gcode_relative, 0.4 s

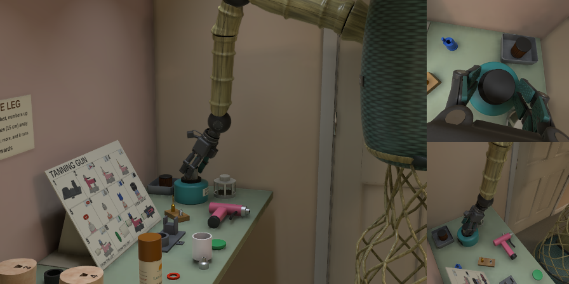R 733 -505 123, 48 -21 -85, -40 -92 0, 75. Camera 471 1517 658, 9 -97 -21, -100 -9 0

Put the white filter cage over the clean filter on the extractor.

G91 G1 X-11.7 Y3.4 Z18.7 A-0.1 B1.0 C0.5 S75.9
